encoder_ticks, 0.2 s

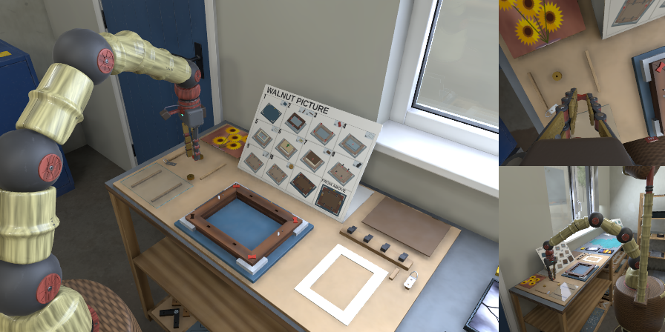R joints -20 25 23 73 1 58 39, 660 238 872, 0 1 -100, -32 -95 -1, 19. Torso joints 80. Camera -37 -628 1597, 61 54 -58, 66 -75 -2
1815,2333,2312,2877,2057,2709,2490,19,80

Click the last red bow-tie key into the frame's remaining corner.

1845,2245,2349,2977,2051,2665,2537,9,80
